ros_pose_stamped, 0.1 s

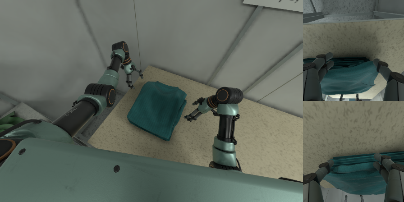R 450 -181 91, 15 34 -93, -92 40 0, 97, tips 0 -57 145, 12 57 147, -12 57 147. L 629 190 91, -16 -34 -93, 91 -42 0, 97, tips 0 57 146, 12 -57 147, -12 -57 147. Base. Head 9 57. Camera 123 10 661, 53 8 -84, 15 -99 0
right_pose: {position: {x: 0.4500, y: -0.1807, z: 0.0910}, orientation: {x: -0.539, y: 0.821, z: 0.105, w: 0.158}}
right_gripper: {position: 0.0973}
right_thumb: {thumb_x: 0.0000, thumb_y: -0.0575, thumb_z: 0.1455}
right_index: {index_x: 0.0115, index_y: 0.0570, index_z: 0.1468}
right_middle: {middle_x: -0.0115, middle_y: 0.0569, middle_z: 0.1470}
left_pose: {position: {x: 0.6289, y: 0.1901, z: 0.0915}, orientation: {x: 0.826, y: 0.530, z: -0.161, w: 0.103}}
left_gripper: {position: 0.0972}
left_thumb: {thumb_x: 0.0000, thumb_y: 0.0575, thumb_z: 0.1458}
left_index: {index_x: 0.0115, index_y: -0.0569, index_z: 0.1467}
left_middle: {middle_x: -0.0115, middle_y: -0.0568, middle_z: 0.1470}
base: {forward: 0.0000, left: 0.0000, turn_left: 0.000}
head: {pan: 0.148, tilt: 1.000}

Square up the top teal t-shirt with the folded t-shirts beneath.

right_pose: {position: {x: 0.4529, y: -0.1749, z: 0.0809}, orientation: {x: -0.564, y: 0.804, z: 0.110, w: 0.154}}
right_gripper: {position: 0.0984}
right_thumb: {thumb_x: 0.0000, thumb_y: -0.0577, thumb_z: 0.1454}
right_index: {index_x: 0.0115, index_y: 0.0573, index_z: 0.1467}
right_middle: {middle_x: -0.0115, middle_y: 0.0575, middle_z: 0.1467}
left_pose: {position: {x: 0.6259, y: 0.1860, z: 0.0811}, orientation: {x: 0.826, y: 0.530, z: -0.161, w: 0.103}}
left_gripper: {position: 0.0974}
left_thumb: {thumb_x: 0.0000, thumb_y: 0.0577, thumb_z: 0.1458}
left_index: {index_x: 0.0115, index_y: -0.0572, index_z: 0.1466}
left_middle: {middle_x: -0.0115, middle_y: -0.0572, middle_z: 0.1469}
base: {forward: 0.0002, left: -0.0001, turn_left: 0.000}
